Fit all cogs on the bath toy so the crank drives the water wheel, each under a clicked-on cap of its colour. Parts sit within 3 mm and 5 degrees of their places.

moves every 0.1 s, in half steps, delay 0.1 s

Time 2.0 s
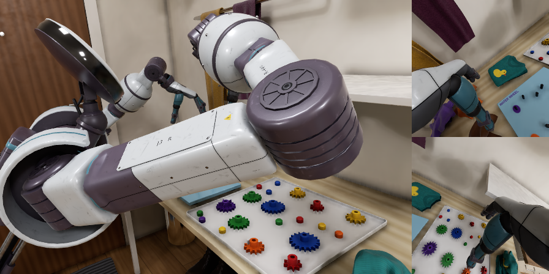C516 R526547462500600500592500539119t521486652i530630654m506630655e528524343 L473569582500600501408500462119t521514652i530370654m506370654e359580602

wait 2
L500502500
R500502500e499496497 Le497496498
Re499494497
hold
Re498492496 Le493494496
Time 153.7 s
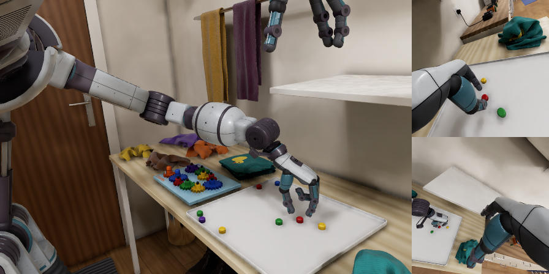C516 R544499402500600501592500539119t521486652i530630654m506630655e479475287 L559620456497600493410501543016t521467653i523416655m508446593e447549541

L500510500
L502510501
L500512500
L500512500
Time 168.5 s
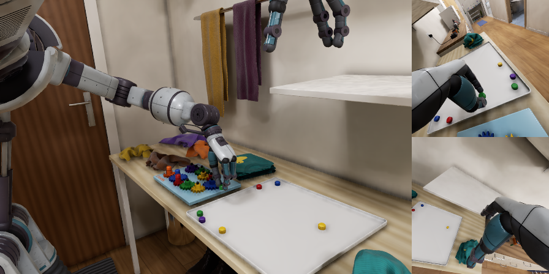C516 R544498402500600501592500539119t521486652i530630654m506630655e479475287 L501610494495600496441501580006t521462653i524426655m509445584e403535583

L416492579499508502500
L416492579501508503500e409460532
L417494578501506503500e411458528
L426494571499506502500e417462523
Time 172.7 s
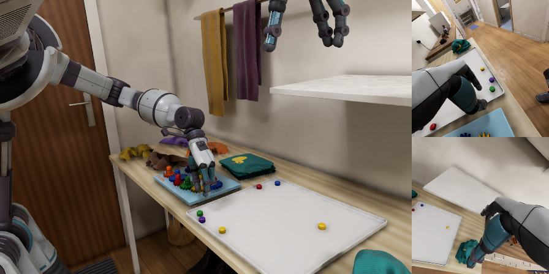C516 R544498402500600500592499539119t521486652i530630654m506630655e479475287 L486612484493600495448500585016t522467653i523416654m509446591e397536584

L543516392501500498500
L542516394
L538518403e571536441
L530518420e557528448
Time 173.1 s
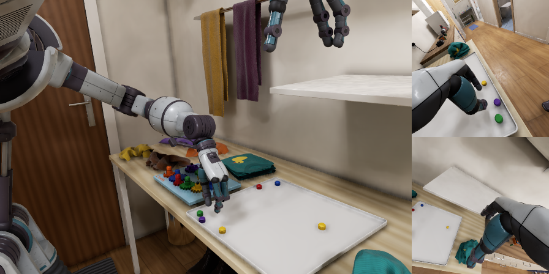C516 R544498402500600500592500539119t521486652i530630654m506630655e479475287 L495615462493600496448500585016t522467653i523416654m509446593e414545572

L522518447
L511518471
L504512490
hold
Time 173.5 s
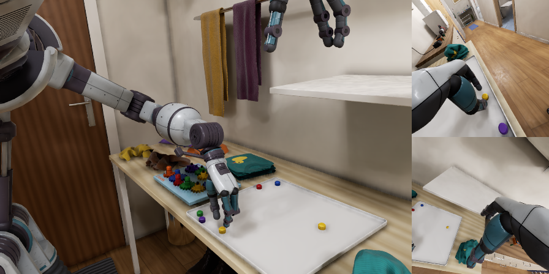C516 R544499401500600500592500539119t521486652i530630654m506630655e479475287 L500619449493600496448500585016t522467653i523416654m509446593e423550564

hold
hold
L500502500
L500506500
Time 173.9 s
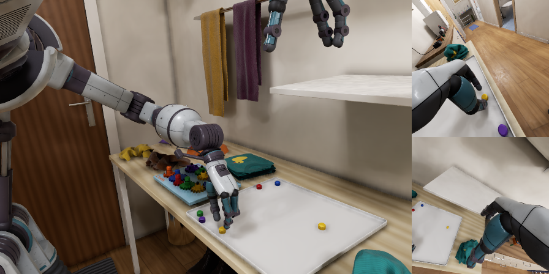C516 R544498402500600501592500539119t521486652i530630654m506630655e479475287 L500619449494600496448500585016t522467653i523416654m509446593e423550563

L500510500
L498512499
L500512500
L499512502
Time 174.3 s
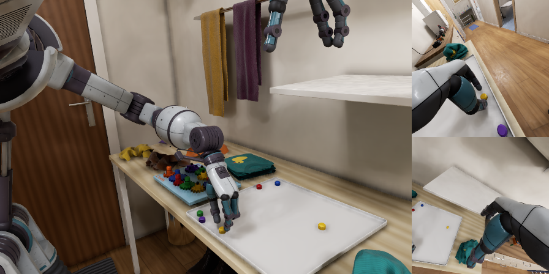C516 R544498402500600501592500539119t521486652i530630654m506630655e479475287 L500621449494600496448500585016t522467653i523416654m509446593e423551563

L499512502
L500512500
L500512500
L500510500
